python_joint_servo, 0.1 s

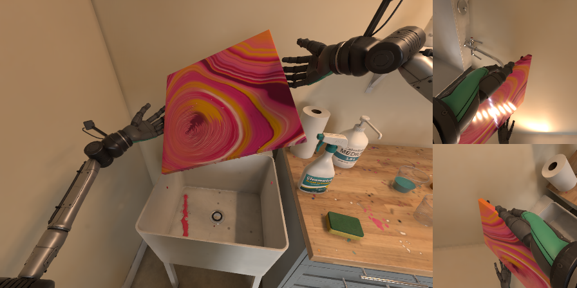R joints 60 57 -38 109 64 -50 132, 585 -162 558, 49 87 -3, 74 -43 -52, 15, tips 69 88 87, 30 114 118, 5 122 125, -19 114 119, -42 97 103. L joints 23 23 -6 82 114 -39 72, 624 188 401, 34 -66 67, -77 22 60, 16, tips 69 -87 87, 30 -114 118, 5 -122 125, -19 -115 119, -42 -97 103. Torso joints 443. Base. Head 0 38. Camera 88 0 665, 79 0 -62, 0 -100 0
right.servo_j([1.043, 1.001, -0.666, 1.907, 1.114, -0.879, 2.299])
right.gripper.move(0.015)
right.move_thumb(0.069, 0.088, 0.087)
right.move_index(0.030, 0.114, 0.118)
right.move_middle(0.005, 0.122, 0.125)
right.move_ring(-0.019, 0.114, 0.119)
right.move_little(-0.042, 0.097, 0.103)
left.servo_j([0.403, 0.395, -0.106, 1.425, 1.986, -0.680, 1.255])
left.gripper.move(0.016)
left.move_thumb(0.069, -0.087, 0.087)
left.move_index(0.030, -0.114, 0.118)
left.move_middle(0.005, -0.122, 0.125)
left.move_ring(-0.019, -0.115, 0.119)
left.move_little(-0.042, -0.097, 0.103)
torso.move(0.443)
base.move(0.000, 0.000, 0.000)
head.move(-0.001, 0.663)

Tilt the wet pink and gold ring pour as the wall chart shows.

right.servo_j([1.023, 0.995, -0.654, 1.861, 1.187, -0.870, 2.295])
right.gripper.move(0.014)
right.move_middle(0.007, 0.121, 0.126)
left.servo_j([0.425, 0.530, -0.188, 1.514, 1.894, -0.628, 1.476])
left.gripper.move(0.015)
left.move_little(-0.042, -0.096, 0.104)
